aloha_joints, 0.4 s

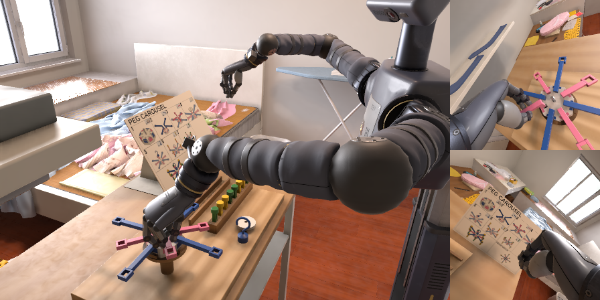R joints 119 67 -106 118 66 -72 64, 547 -306 1147, 14 -2 -99, 98 -17 14, 0, tips 14 39 123, 22 48 125, 4 50 125, -12 51 122, -28 53 109. L joints 113 63 -123 107 63 -64 85, 563 351 1008, -1 -11 -99, -86 -50 6, 7, tips 15 -35 124, 24 -57 126, 6 -58 125, -10 -43 56, -22 -41 51. Torso joints 728. Base. Camera 328 914 1486, 17 -89 -41, -98 -19 0
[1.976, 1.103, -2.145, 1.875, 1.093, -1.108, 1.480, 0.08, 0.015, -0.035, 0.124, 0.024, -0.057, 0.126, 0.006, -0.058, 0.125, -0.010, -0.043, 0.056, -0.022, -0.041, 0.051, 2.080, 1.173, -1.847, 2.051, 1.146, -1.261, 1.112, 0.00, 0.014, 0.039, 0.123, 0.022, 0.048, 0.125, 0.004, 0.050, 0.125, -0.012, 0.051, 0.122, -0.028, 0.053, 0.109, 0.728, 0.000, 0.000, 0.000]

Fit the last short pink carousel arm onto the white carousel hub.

[1.966, 1.100, -2.144, 1.874, 1.087, -1.101, 1.486, 0.00, 0.016, -0.047, 0.120, 0.023, -0.050, 0.123, 0.005, -0.051, 0.122, -0.010, -0.043, 0.055, -0.021, -0.041, 0.052, 2.080, 1.173, -1.847, 2.051, 1.146, -1.261, 1.112, 0.00, 0.015, 0.043, 0.122, 0.022, 0.050, 0.125, 0.004, 0.050, 0.125, -0.012, 0.052, 0.122, -0.028, 0.053, 0.109, 0.728, 0.000, 0.000, 0.000]
